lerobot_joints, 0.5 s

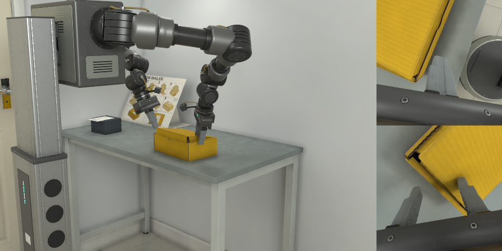R joints 84 28 -119 100 -37 -10 4, 511 -122 96, 12 35 -93, 43 83 37, 56. L joints 82 24 -114 121 -45 -32 93, 422 64 127, 21 -37 -91, -97 -19 -14, 0. Torso joints 826. Base. Camera -665 -1458 525, 63 75 -21, 77 -64 0
{"right_j1.pos": 84.2, "right_j2.pos": 27.7, "right_j3.pos": -119.0, "right_j4.pos": 100.1, "right_j5.pos": -37.4, "right_j6.pos": -9.5, "right_j7.pos": 3.7, "right_grip.pos": 51, "left_j1.pos": 81.6, "left_j2.pos": 24.2, "left_j3.pos": -113.7, "left_j4.pos": 120.7, "left_j5.pos": -45.3, "left_j6.pos": -32.2, "left_j7.pos": 93.0, "left_grip.pos": 0, "t1.pos": 826.4, "forward.pos": 0.0, "left.pos": 0.0, "turn_left.pos": 0.0}

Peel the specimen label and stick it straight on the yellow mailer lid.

{"right_j1.pos": 82.5, "right_j2.pos": 26.7, "right_j3.pos": -119.6, "right_j4.pos": 97.2, "right_j5.pos": -37.0, "right_j6.pos": -7.6, "right_j7.pos": 2.4, "right_grip.pos": 51, "left_j1.pos": 81.7, "left_j2.pos": 25.9, "left_j3.pos": -113.9, "left_j4.pos": 123.4, "left_j5.pos": -45.7, "left_j6.pos": -33.4, "left_j7.pos": 93.5, "left_grip.pos": 0, "t1.pos": 827.4, "forward.pos": -0.1, "left.pos": 0.0, "turn_left.pos": 0.0}
